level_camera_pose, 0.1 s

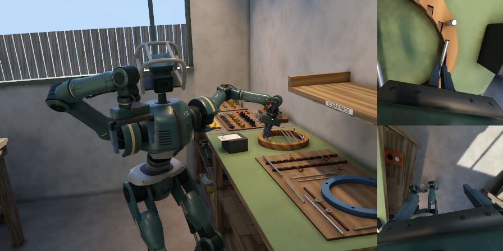R -187 308 879, 0 100 0, -81 0 -59, 110. L 406 577 1659, -28 96 4, -96 -28 5, 7. Base. Camera 623, -2 28 96, 100 7 0
R453577470500600500419500441110 L601644665472596504404472505007 B500500500

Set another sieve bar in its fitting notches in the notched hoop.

L601645665472596501404472505000
